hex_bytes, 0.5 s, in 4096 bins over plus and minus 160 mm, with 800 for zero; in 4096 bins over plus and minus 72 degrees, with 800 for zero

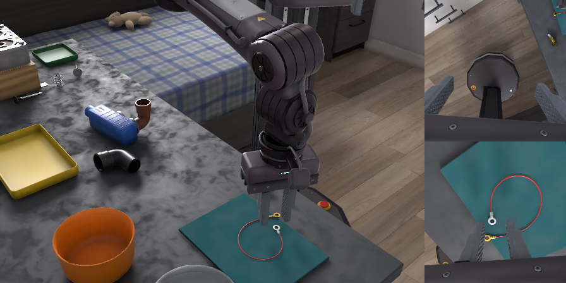R 104 529 565, 0 100 0, -97 0 -22, 28. L 292 238 744, 0 100 0, -99 0 -10, 110. Camera 564, 0 56 83, 100 0 0

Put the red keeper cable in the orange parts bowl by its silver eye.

7F47E480E800800800BF27F67F27F4800800800000
